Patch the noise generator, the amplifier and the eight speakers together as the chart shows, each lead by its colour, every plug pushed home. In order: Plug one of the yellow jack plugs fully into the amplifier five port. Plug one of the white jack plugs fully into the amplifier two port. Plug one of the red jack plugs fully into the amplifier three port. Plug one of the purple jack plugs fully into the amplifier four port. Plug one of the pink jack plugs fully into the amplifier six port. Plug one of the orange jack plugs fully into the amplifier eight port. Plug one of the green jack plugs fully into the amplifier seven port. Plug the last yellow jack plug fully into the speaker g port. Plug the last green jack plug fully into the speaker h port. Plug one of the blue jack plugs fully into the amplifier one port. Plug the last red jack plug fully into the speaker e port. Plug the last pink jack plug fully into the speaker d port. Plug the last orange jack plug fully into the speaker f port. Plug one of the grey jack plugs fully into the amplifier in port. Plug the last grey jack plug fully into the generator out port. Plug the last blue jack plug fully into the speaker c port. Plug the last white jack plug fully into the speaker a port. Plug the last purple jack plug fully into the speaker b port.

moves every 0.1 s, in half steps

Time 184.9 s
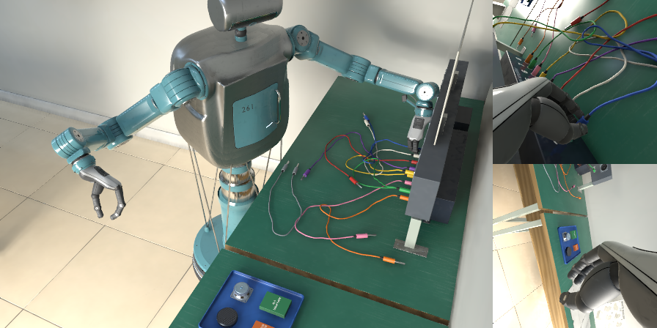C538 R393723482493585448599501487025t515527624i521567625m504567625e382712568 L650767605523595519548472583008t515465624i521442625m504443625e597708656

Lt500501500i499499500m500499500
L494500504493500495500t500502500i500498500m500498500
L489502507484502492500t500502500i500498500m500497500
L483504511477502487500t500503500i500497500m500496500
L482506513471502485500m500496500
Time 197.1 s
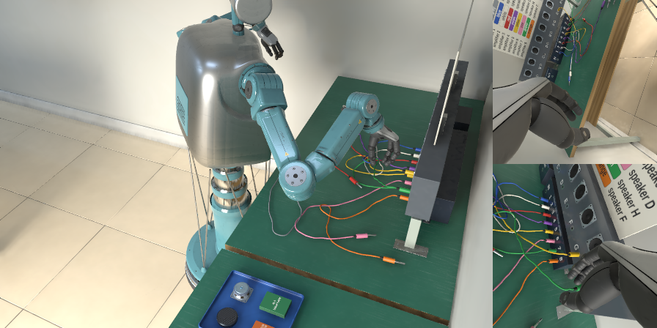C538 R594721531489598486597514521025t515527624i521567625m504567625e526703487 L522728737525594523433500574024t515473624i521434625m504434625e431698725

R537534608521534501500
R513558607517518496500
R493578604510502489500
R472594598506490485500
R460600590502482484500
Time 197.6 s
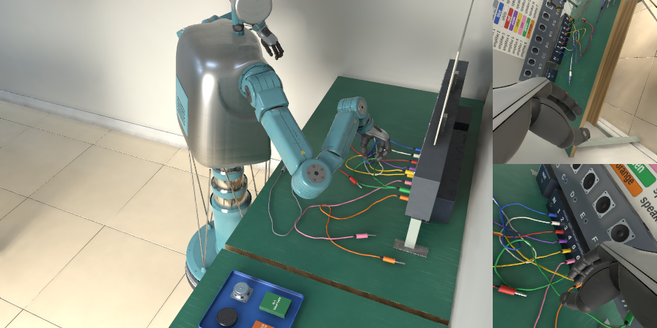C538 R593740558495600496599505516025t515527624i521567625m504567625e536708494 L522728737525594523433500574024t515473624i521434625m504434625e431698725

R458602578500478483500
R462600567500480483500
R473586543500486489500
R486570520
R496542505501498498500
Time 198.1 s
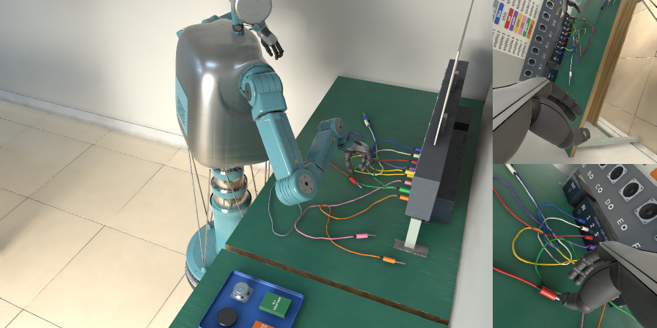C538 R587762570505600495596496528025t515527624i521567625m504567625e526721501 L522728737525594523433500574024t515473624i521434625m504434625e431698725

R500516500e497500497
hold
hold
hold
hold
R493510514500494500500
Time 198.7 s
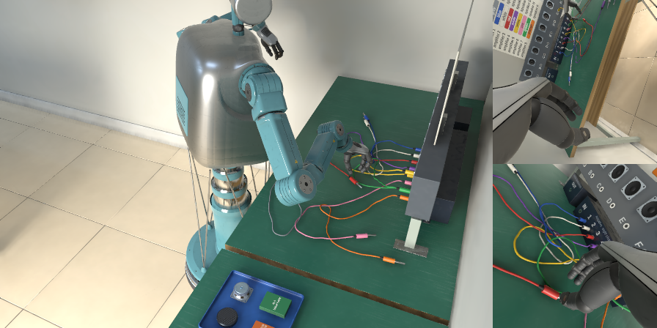C538 R587763570506600496596496528025t515527624i521567625m504567625e526721500 L522728737525594523433500574024t515473624i521434625m504434625e431698725

R483522530500486500500
R475530544500480500500
R473532545500478500500
R478532537500482500500
R485530524500488500500
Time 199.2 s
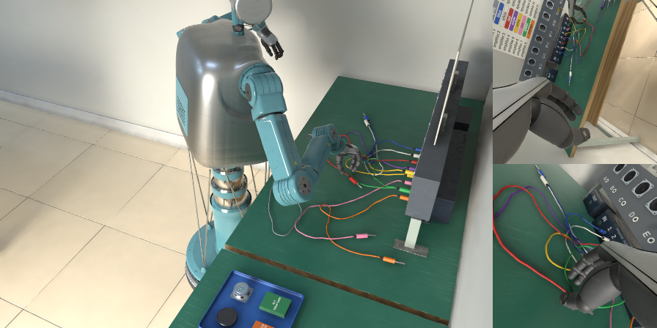C538 R581770579506600496590496543025t515527624i521567625m504567625e525725504 L522728737525594523433500574024t515473624i521434625m504434625e431698725

R491528512
R497526503
R501516498
R505506498
R512502492
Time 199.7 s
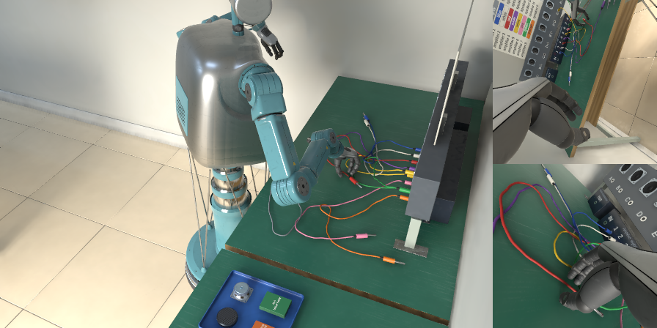C538 R581775581506600497589496545025t515527624i521567625m504567625e523726505 L522728737525594523433500574024t515473624i521434625m504434625e431698725

R518502485t500501500
R520502480
R519500477
R516500474
R510502474t499500500
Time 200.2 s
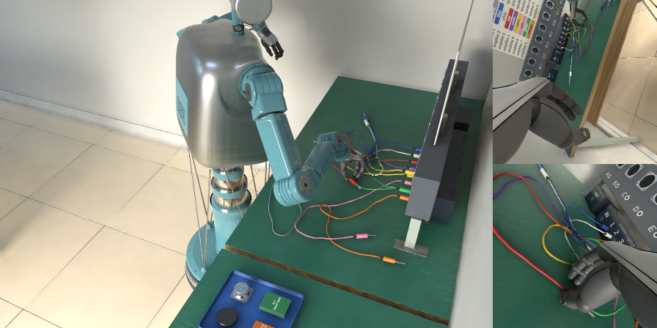C538 R585775575506600497589496545024t516528624i521567625m504567625e525723502 L522728737525594523433500574024t515473624i521434625m504434625e431698725

R505502476
R504502478
hold
R500504496
hold
Rt499499500m500499500
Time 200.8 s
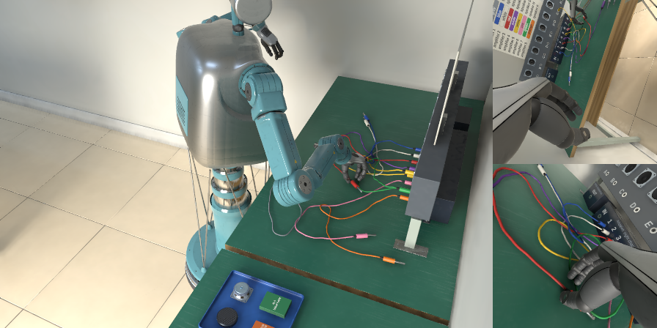C538 R586775572506600497589496545024t516528624i521567625m504567625e525720499 L522728737525594523433500574024t515473624i521434625m504434625e431698725

hold
Rt498498500
hold
R496500499
R493492495m500499501
R494486487t500499500
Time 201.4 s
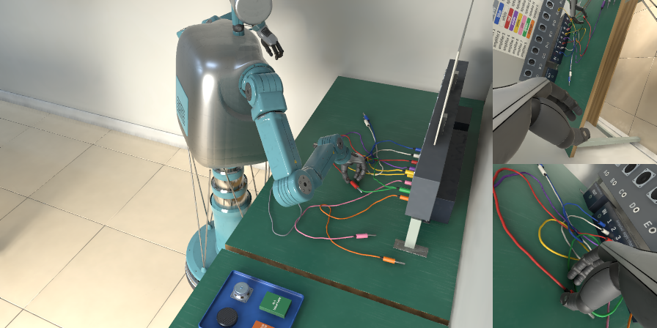C538 R585774571506600497589496545025t514527624i521567625m504566626e524720499 L522728737525594523433500574024t515473624i521434625m504434625e431698725

R500488477t501500500
R502496473m500500499
R494502476t501501500e498474478
R488502481
R480502484
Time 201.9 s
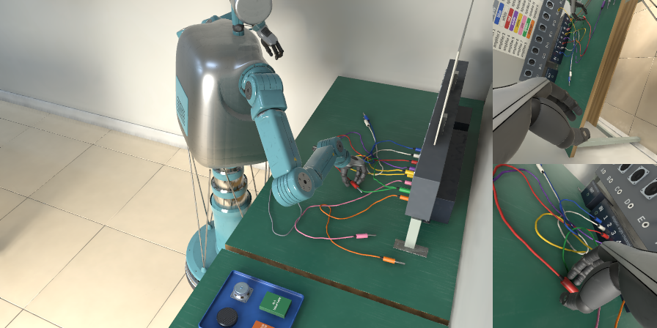C538 R583773565506600497589496545024t515527624i521567625m504566625e523714493 L522728737525594523433500574024t515473624i521434625m504434625e431698725

R481506489
R488512493
R493516495
R494516498i500499500m500499500
Ri500498500m500498500
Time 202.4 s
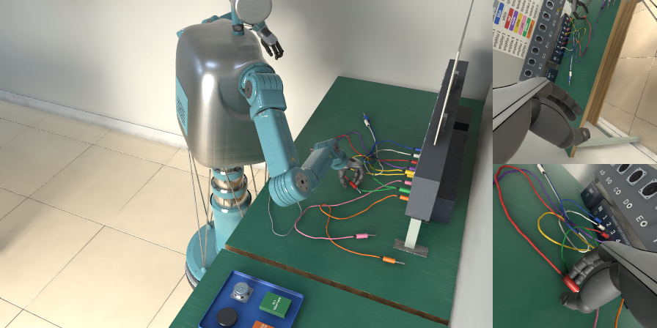C538 R582774565508600497589494545026t515527624i521568625m504568625e521713492 L522728737525594523433500574024t515473624i521434625m504434625e431698725

hold
Ri500497500
R495512496
R498508499i500496500
R504504501m500497500
hold
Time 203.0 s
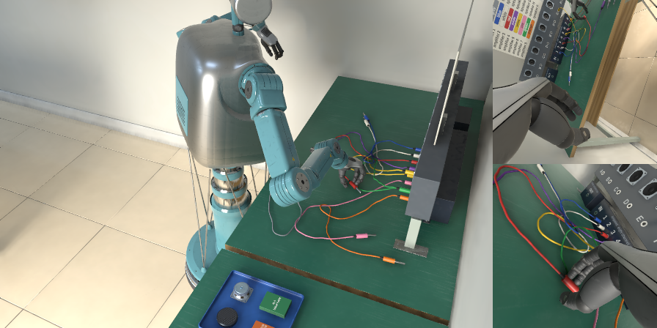C538 R582773565507600497589495545024t515527624i521566625m504566625e522713492 L522728737525594523433500574024t515473624i521434625m504434625e431698725

R498506499i500497500
R493506497
R489506494
R488506493i500499500m499500500
R488508493
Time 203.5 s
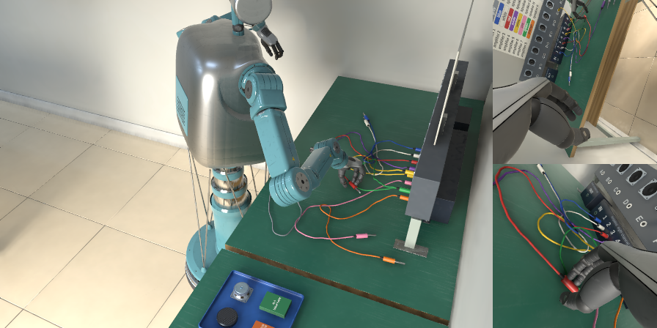C538 R581773564507600497589495545023t515527624i521565626m504566626e521712491 L522728737525594523433500574024t515473624i521434625m504434625e431698725

R489510494m500500499
R495512496m501500500
R497516497i500499500
R498518499
Rm500499500
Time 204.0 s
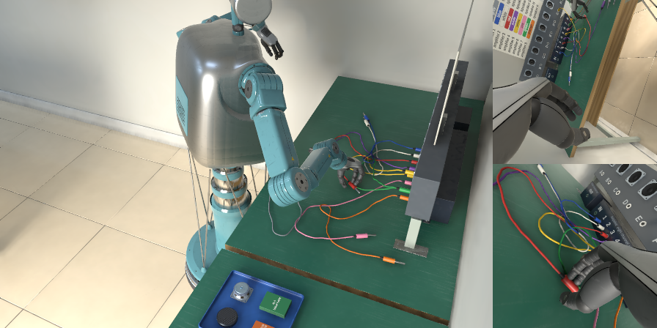C538 R581773564508600498589494545024t515527624i521565625m504566625e521712491 L522728737525594523433500574024t515473624i521434625m504434625e431698725

hold
hold
hold
Ri501500500
R495512496t500496500i501504500m500503499
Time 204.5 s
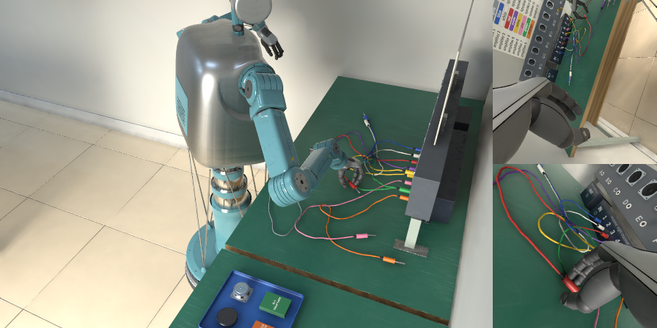C538 R581773564508600498589494545024t515527624i521566625m504567626e521713491 L522728737525594523433500574024t515473624i521434625m504434625e431698725

R498506499t500490500i501511500m500510499
R500502500i500512500m500512499
R503500503i500509500m500510500
R507500503i499502500m500503500
R509502503i499498500m500499501
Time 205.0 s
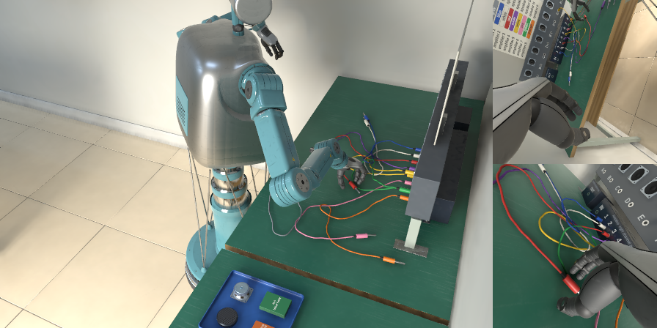C538 R582774565506600497589496545046t515518624i522579625m504579625e522713492 L522728737525594523433500574024t515473624i521434625m504434625e431698725

R509502505m500497501
R507500505i500498500
R507500505m500499500
R509500503
R507498503
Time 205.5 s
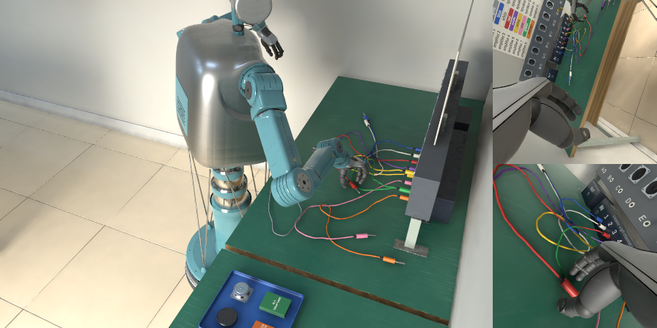C538 R584774566506600497589496545044t515517624i521576625m504576625e523714493 L522728737525594523433500574024t515473624i521434625m504434625e431698725

R504492501
R499486502
R496484499
R493488495
R494494498
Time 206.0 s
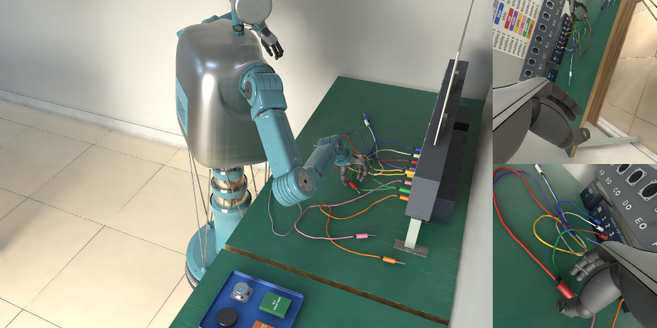C538 R583771566506600497589496545044t515517624i521576625m504576625e524713492 L522728737525594523433500574024t515473624i521434625m504434625e431698725

R498498499
hold
hold
R502506501500516500500t500503500i500496500m500496500
R503512499500530500500t500505500i500495500m500495500
R500514500500524500500i500495500m500495500
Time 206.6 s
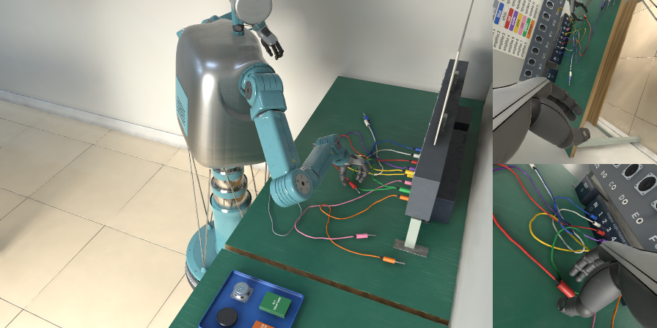C538 R584772565506600496594496535039t515519624i521573625m504573625e522717495 L522728737525594523433500574024t515473624i521434625m504434625e431698725

R500510500t500504500i500495500m500495500
R500506500t500503500i500495500m500495500
Rt500503500i500495500m500495500
Rt500504500i500495500m500495500
Rt500504500i500495500m500495500
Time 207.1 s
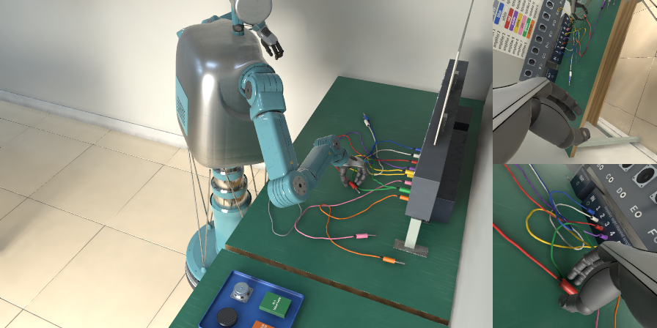C538 R583773565506600496595496531027t515525624i521566625m504566625e520719496 L522728737525594523433500574024t515473624i521434625m504434625e431698725

Rt500504500i500495500m500495500
Rt500504500i500494500m500495500
Rt500504500i500494500m500495500
Rt500504500i500494500m500495500
Rt500504500i500494500m500494500
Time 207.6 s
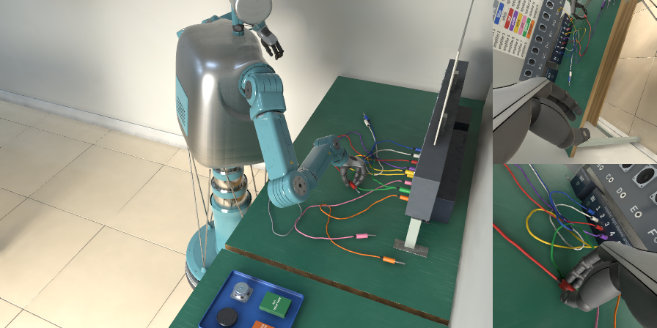C538 R584773565506600496595496531013t515530624i521558626m504558626e521719496 L522728737525594523433500574024t515473624i521434625m504434625e431698725

Rt500504500i500500499m500494500
R498500499t500505500m500501500
R494498500t500505500i500503500
R485498499t500505500
R480498497t500505500m500501500
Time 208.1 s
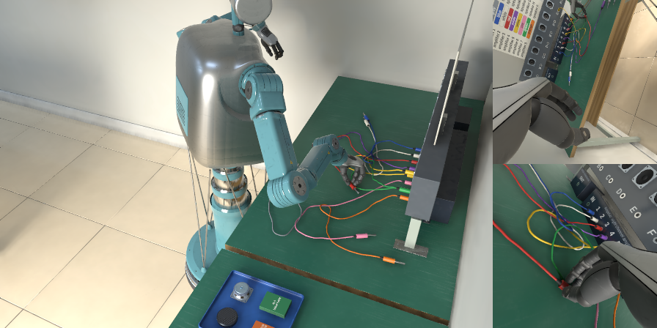C538 R582773565506600496595496532006t515537624i521558626m504558626e520718496 L522728737525594523433500574024t515473624i521434625m504434625e431698725

R476500495t500505500
R476502495t500505500
R482504497t500501499i500497499m500498499
R488508498t500504498i500495499m500496499
R492510499t500504498i500494498m500495499
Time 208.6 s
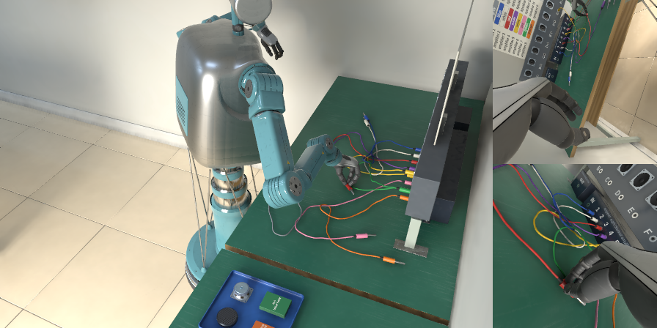C538 R578772565507600496595495531000t516542624i521557625m504556625e517717494 L522728737525594523433500574024t515473624i521434625m504434625e431698725

hold
Rm500499500
Rt500500501i500498500m500501501
hold
hold
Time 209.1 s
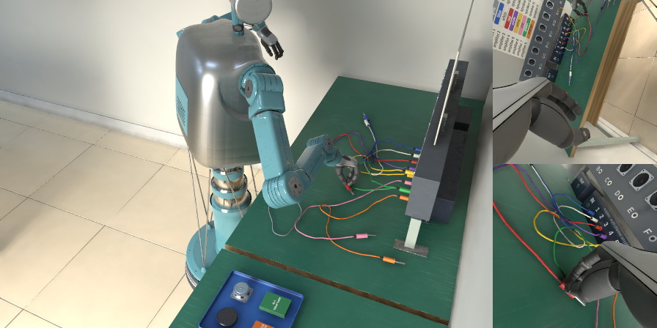C538 R578772565507600496595494531000t515544624i521556625m504554624e517717494 L522728737525594523433500574024t515473624i521434625m504434625e431698725

Rt500503499i500496499m501500500
Rm501500500
R497508501t500502498m500501500
R498502499499500502500t500496500i500500499m499504501
R498496499500500500500t500489501i500505500m499508501
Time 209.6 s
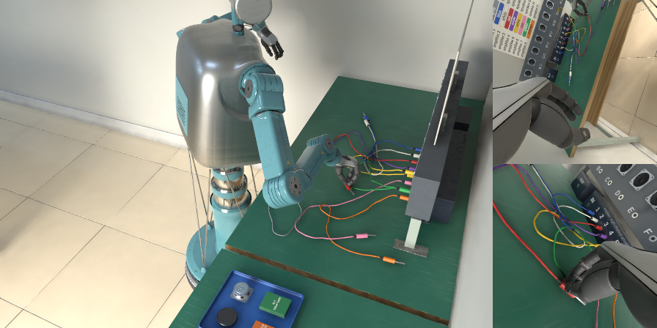C538 R578772565507600496595495531000t515544623i521556625m504555624e517717494 L522728737525594523433500574024t515473624i521434625m504434625e431698725

R500494500t500487501i500508500m500509501
hold
R506498500499504502500t500494500
R507500498499508502500
R504506500
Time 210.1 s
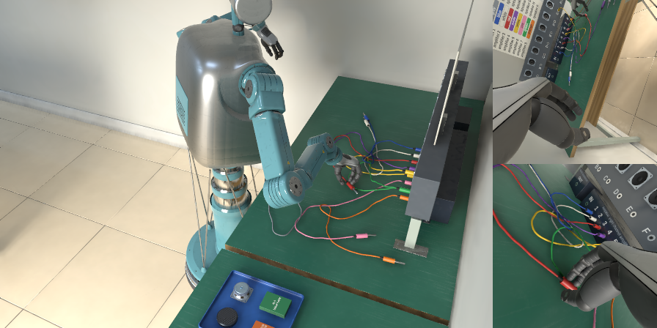C538 R578771564506600496596496529018t515531624i521563625m504563625e517718495 L522728737525594523433500574024t515473624i521434625m504434625e431698725

R501510498
R500514500e503500499
R498516499
R498520499
R496522499
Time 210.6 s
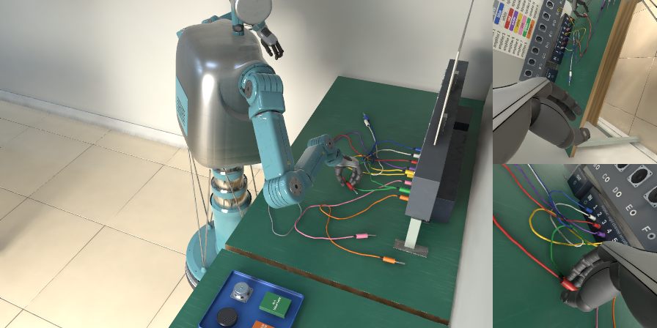C538 R579773565508600496596494528017t515530624i521564625m504561623e517718495 L522728737525594523433500574024t515473624i521434625m504434625e431698725

Rm499503503
Rm499504504
Rm499505505
Rm500506506
R493518497t500497500i500503500m500510506
R496508499t500494500i500506500m500515506
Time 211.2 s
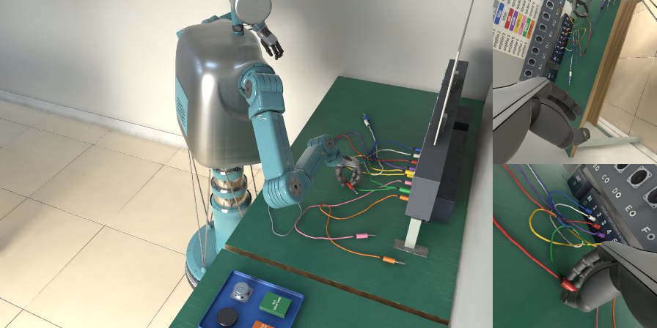C538 R579773565508600496596493528019t515529624i521565625m504561623e517719495 L522728737525594523433500574024t515473624i521434625m504434625e431698725

R500496500m500517505
R506488500499496504500m500515504
R512478502499492502500m500499498
R512486502500490500500m500494497
R512496502502490501500m500493497
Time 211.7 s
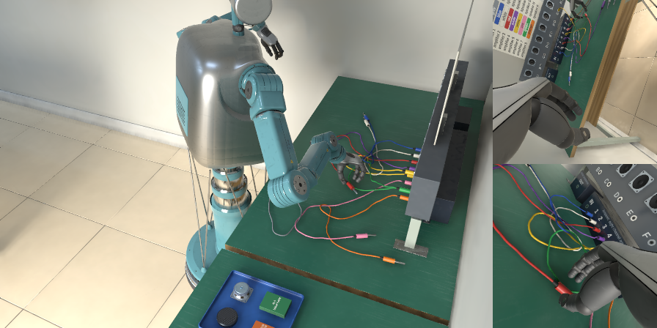C538 R581770565506600495594496533031t515524624i521569625m504572626e520717494 L522728737525594523433500574024t515473624i521434625m504434625e431698725

R508500501502492501500
R504500501
Rm500499500
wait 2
R498512499
R496522499
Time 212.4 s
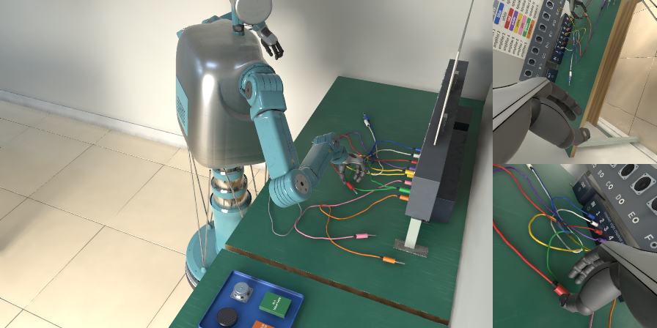C538 R582771565506600496593495536030t515524624i521569625m504569625e521716494 L522728737525594523433500574024t515473624i521434625m504434625e431698725

R496526499
R498522499500502500500
R500514500
hold
hold
R500504500t500501501i500497500m500497500
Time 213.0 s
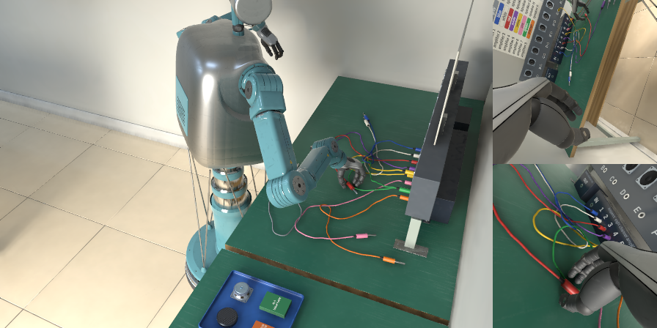C538 R582775565506600496594496535030t515524624i521569625m504569625e520717495 L522728737525594523433500574024t515473624i521434625m504434625e431698725

Rt500504500i500495500m500495500
Ri500495500m500495500
Rt501505500i500495500m500495500
Ri500495500m500495500
Rt501505500i500495500m500495500
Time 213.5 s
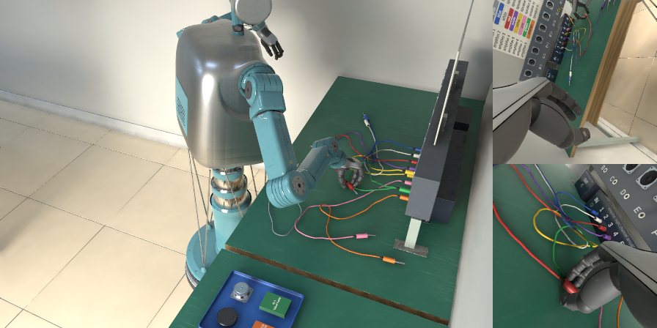C538 R581775565506600496594496535021t514526625i521562626m504562625e520717495 L522728737525594523433500574024t515473624i521434625m504434625e431698725

Rt501506500i500495500m500495500
Rt501507500i500494500m500495500
Rt501508500i500494500m500495500
Rt501508500i500494500m500495500
Rt501509499i500494500m500494500
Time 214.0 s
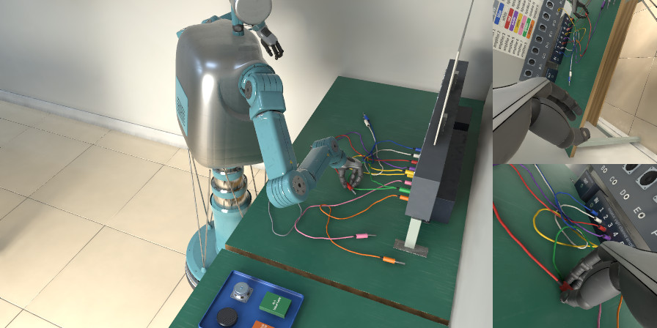C538 R581774565506600496594496535011t515529626i522555626m504555626e520717495 L522728737525594523433500574024t515473624i521434625m504434625e431698725

Rt501505498i500498499m500494499
Rt501508498i499496499m500497499
Rt501516496i499491496m501495497
Rt502523494i499488495m501494496
Rt503527492i499486494m501492496
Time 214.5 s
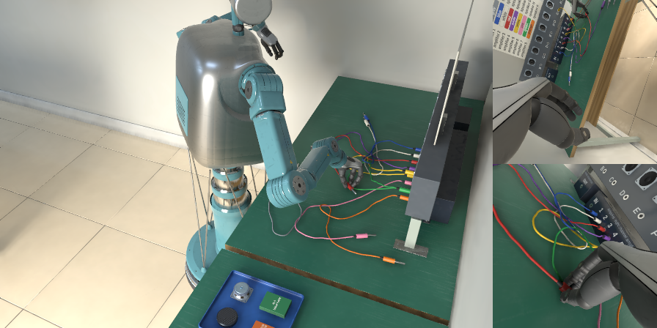C538 R582774565506600496594495535008t514529626i521552626m504553626e520718495 L522728737525594523433500574024t515473624i521434625m504434625e431698725

R498504499i498486494
R498488499t503527491
R500466500t503527491i498486494
R506442502500496500500
R509436505498494499500
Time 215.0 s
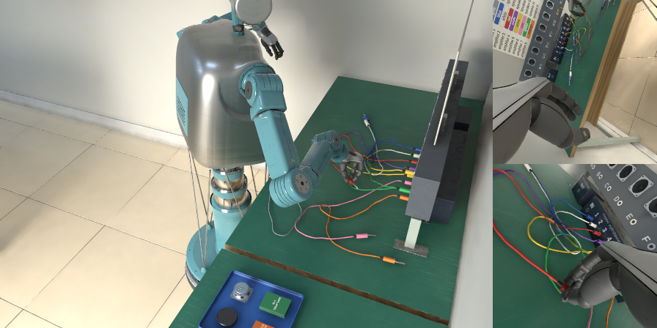C538 R582766566506600496593496536007t514531626i522552626m505554626e522715493 L522728737525594523433500574024t515473624i521434625m504434625e431698725

R507456505
R504482501500498500500
hold
hold
hold
R502482505500496500500
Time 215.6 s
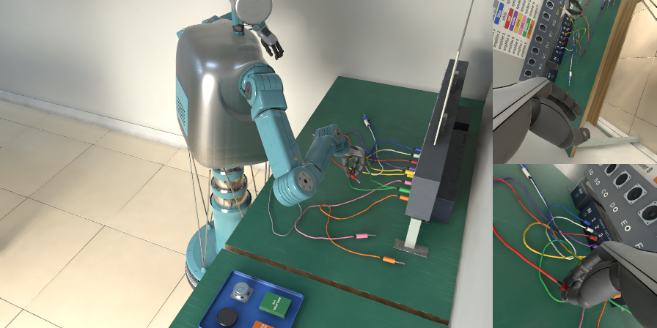C538 R583762566506600496593496538007t514531626i523552626m505554626e524713493 L522728737525594523433500574024t515473624i521434625m504434625e431698725

R504458512500492500500
R511430521500486500500
R522414532500478500500
R549418540500466500500
R578432544500454500500
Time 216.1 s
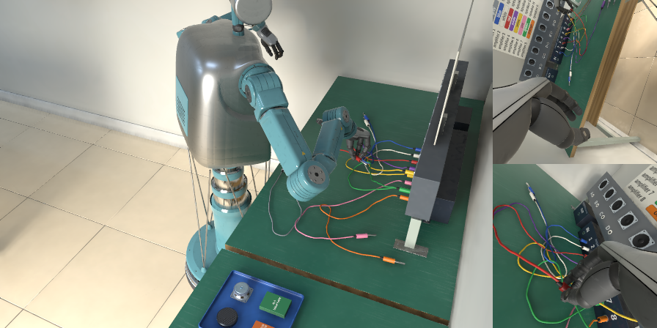C538 R588745572507600497585496553007t514531626i523552626m505554626e536709494 L522728737525594523433500574024t515473624i521434625m504434625e431698725

R600448546500448500500
R609458547500446500500
R608466542500448500500
R605472535501452498500
R592486517501466498500
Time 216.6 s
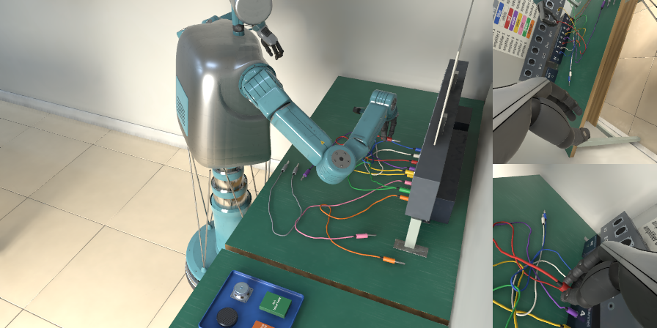C538 R615735583507600500552496585007t514531626i523552626m505554626e557706509 L522728737525594523433500574024t515473624i521434625m504434625e431698725

R579502500501480498500
R562514487501490498500
R547518481
R526512486
hold
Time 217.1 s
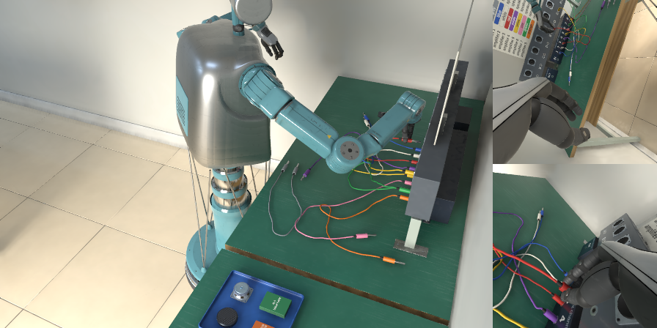C538 R630737581508600501544496590007t514531626i523552626m505554626e563705517 L522728737525594523433500574024t515473624i521434625m504434625e431698725

R500500500
hold
hold
R504500501500502500500
R508500501501506503500
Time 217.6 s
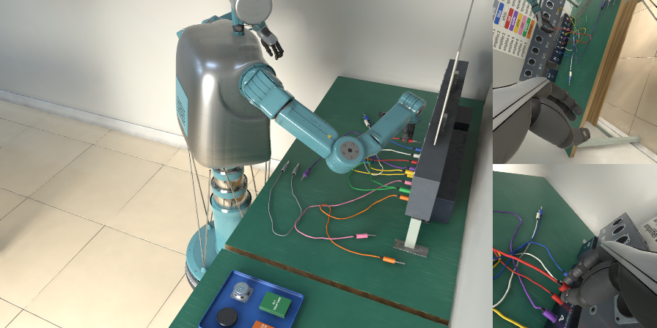C538 R631737582508600501545495589007t514531626i523552626m505554626e563705517 L522728737525594523433500574024t515473624i521434625m504434625e431698725

R512498502501508503500
R513498500501508503500
R511498500
R512500496500502500500
R513500494
